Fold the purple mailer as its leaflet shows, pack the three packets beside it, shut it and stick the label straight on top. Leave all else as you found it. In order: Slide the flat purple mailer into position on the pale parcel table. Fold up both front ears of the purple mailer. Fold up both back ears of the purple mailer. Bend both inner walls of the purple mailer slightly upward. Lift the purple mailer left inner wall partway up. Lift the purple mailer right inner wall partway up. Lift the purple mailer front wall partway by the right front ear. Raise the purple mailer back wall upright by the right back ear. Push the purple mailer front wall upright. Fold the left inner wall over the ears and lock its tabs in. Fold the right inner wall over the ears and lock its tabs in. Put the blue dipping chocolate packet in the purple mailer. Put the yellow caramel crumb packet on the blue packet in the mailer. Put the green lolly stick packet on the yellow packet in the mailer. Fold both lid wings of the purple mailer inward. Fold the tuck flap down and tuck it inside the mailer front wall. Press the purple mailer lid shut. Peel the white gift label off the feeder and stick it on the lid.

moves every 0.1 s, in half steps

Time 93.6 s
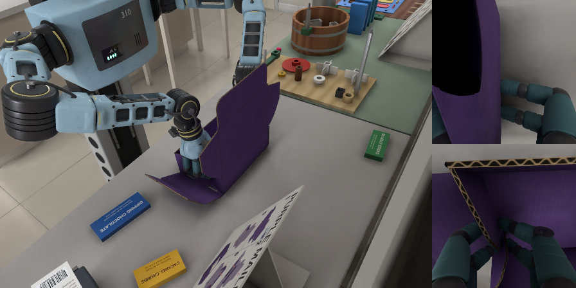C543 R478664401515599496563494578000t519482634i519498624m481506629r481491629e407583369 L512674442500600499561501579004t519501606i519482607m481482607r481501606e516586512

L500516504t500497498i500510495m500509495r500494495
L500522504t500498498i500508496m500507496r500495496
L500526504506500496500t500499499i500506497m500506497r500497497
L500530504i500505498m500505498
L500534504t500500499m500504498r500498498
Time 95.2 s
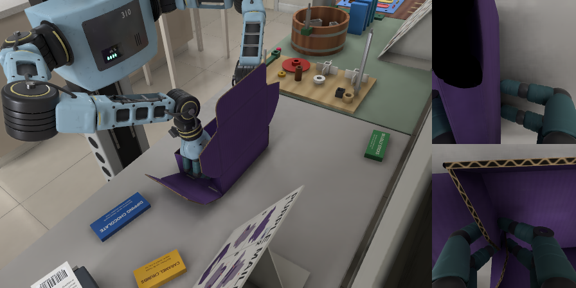C543 R478665401515599496563494578000t519482634i519498624m481506629r481491629e407583369 L512674443501600501561499579006t519502607i519480608m481480608r481502607e516586511

L496494506518502486500
L496498504518500486500
L496504502r500498498
L498514502
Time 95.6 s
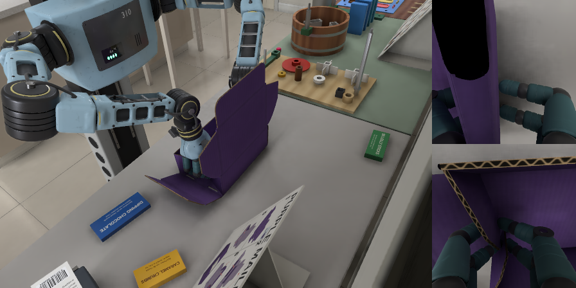C543 R478665401515599496563494578000t519482634i519498624m481506629r481491629e407583369 L512673443504600506561493579007t519502606i519479609m481479609r481501607e516585509

L498522502510502492500
L498526502510502492500
L498532502
L498536502
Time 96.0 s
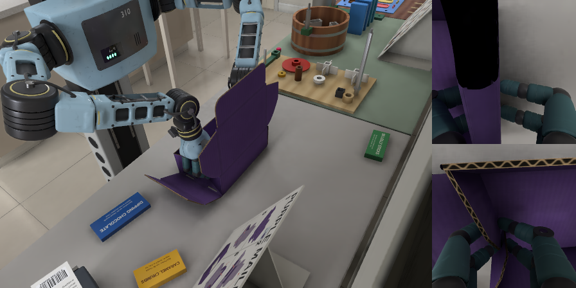C543 R478665401515599496563494578000t519482634i519499624m481506629r481491629e407583369 L512673443505600506561492579006t519502606i519479608m481479608r481501606e515586508

hold
hold
hold
L498520504
L498504504
